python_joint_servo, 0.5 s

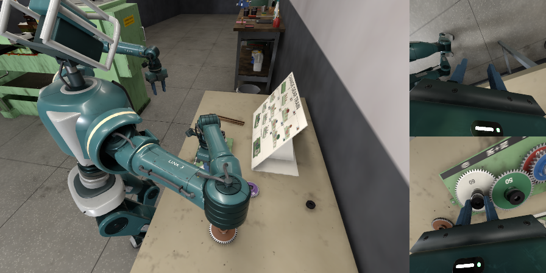R joints 109 78 -116 139 -93 82 -59, 293 -279 82, -1 1 -100, 88 47 0, 28. L joints 119 61 -122 112 -79 80 -44, 419 292 132, 0 0 -100, 100 0 0, 46. Torso joints 391. Base. Camera -33 -674 687, 47 59 -66, 77 -64 -3
right.servo_j([1.894, 1.365, -2.025, 2.422, -1.618, 1.425, -1.021])
right.gripper.move(0.028)
left.servo_j([2.084, 1.064, -2.121, 1.951, -1.378, 1.398, -0.771])
left.gripper.move(0.046)
torso.move(0.391)
base.move(0.000, 0.000, 0.000)

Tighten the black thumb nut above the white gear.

right.servo_j([1.874, 1.369, -2.014, 2.421, -1.632, 1.415, 0.070])
right.gripper.move(0.000)
left.servo_j([2.079, 1.063, -2.124, 1.950, -1.381, 1.392, -0.772])
torso.move(0.393)
